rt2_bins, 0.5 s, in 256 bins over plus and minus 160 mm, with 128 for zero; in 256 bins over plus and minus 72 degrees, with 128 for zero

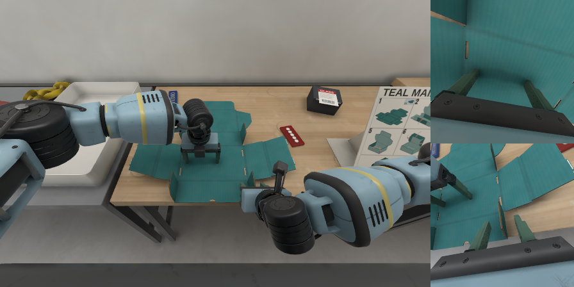R 407 -111 853, 67 8 -74, 3 -100 -7, 51. L 529 48 815, 0 0 -100, 1 -100 0, 99. Base. Head 0 50. Camera 185 0 1317, 64 0 -77, 0 -100 0

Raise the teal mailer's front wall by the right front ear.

0 126 126 125 122 118 125 136 128 128 128 128 128 128 24 128 128 128 128 128
